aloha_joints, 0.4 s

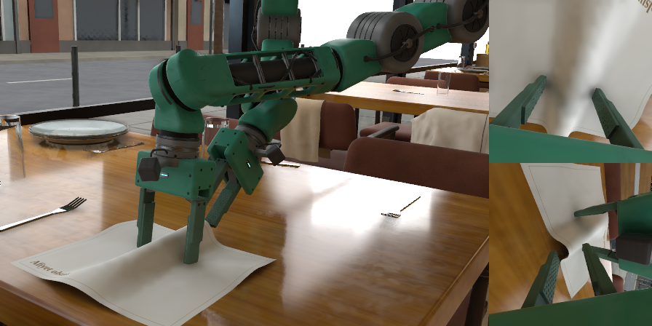R joints -26 -28 40 85 135 65 108, 521 -78 40, 76 -4 -64, 64 -3 77, 40. L joints -29 51 7 27 148 94 -2, 606 -82 10, 14 -1 -99, -5 -100 0, 80. Torso joints 270. Base. Camera 1216 404 333, -84 -49 -24, -52 86 4
[-0.504, 0.884, 0.130, 0.480, 2.588, 1.639, -0.029, 0.77, -0.461, -0.483, 0.705, 1.489, 2.364, 1.126, 1.893, 0.38, 0.270, 0.000, 0.000, 0.000]

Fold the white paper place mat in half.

[-0.505, 0.884, 0.129, 0.479, 2.589, 1.637, -0.028, 0.77, -0.433, -0.400, 0.680, 1.408, 2.390, 1.086, 1.889, 0.38, 0.270, 0.000, 0.000, 0.000]
